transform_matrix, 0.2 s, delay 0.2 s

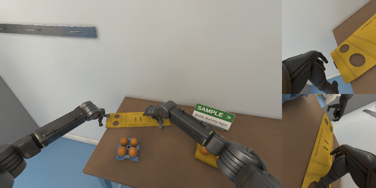R 659 0 25, 42 -12 -90, 33 94 3, 61, tips 13 -11 103, 13 89 104, 5 37 62, -9 33 55, -18 33 50. L 614 286 17, 1 0 -100, -99 -17 -1, 38, tips 13 -5 96, 13 -74 97, 5 -37 62, -8 -34 55, -18 -33 50. Base. Camera 142 10 569, 81 8 -58, 10 -100 0
right matrix: -0.844 0.333 0.420 0.659 0.313 0.942 -0.118 0.000 -0.435 0.032 -0.900 0.025; gripper: 0.061; thumb: 0.013 -0.011 0.103; index: 0.013 0.089 0.104; middle: 0.005 0.037 0.062; ring: -0.009 0.033 0.055; little: -0.018 0.033 0.050
left matrix: 0.172 -0.985 0.013 0.614 -0.985 -0.172 0.001 0.286 0.002 -0.013 -1.000 0.017; gripper: 0.038; thumb: 0.013 -0.005 0.096; index: 0.013 -0.074 0.097; middle: 0.005 -0.037 0.062; ring: -0.008 -0.034 0.055; little: -0.018 -0.033 0.050
base: 0.000 0.000 0.000

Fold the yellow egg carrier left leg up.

right matrix: -0.842 0.342 0.418 0.662 0.320 0.939 -0.123 0.002 -0.434 0.031 -0.900 0.015; thumb: 0.013 -0.010 0.103; middle: 0.005 0.036 0.063
left matrix: 0.181 -0.983 0.030 0.619 -0.984 -0.180 0.010 0.281 -0.005 -0.032 -0.999 0.012; gripper: 0.039; thumb: 0.013 -0.004 0.096; ring: -0.008 -0.033 0.055
